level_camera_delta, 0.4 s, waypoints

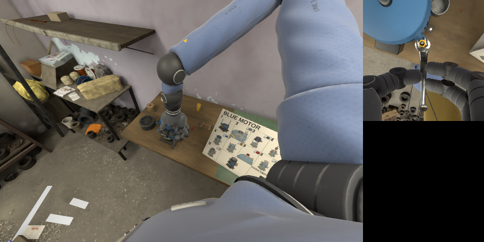R -36 537 363, -1 100 1, 99 1 -16, 4, tips 0 -14 159, 15 12 161, -15 13 161. Base. Head -20 49. Camera 711, 0 76 65, 100 0 0

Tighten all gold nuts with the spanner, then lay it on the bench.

R496500501500505500496t500502499i500495498m500496498 B500500500 E500500
